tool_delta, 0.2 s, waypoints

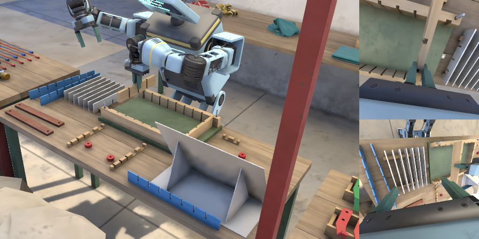R -407 691 1876, 35 90 -25, 79 -43 -44, 110. L -156 817 1668, 1 100 0, -81 1 58, 13. Base. Camera 960, 3 51 86, 100 -5 0

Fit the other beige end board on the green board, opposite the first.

R500500500 L501528505499501500487 B500500500
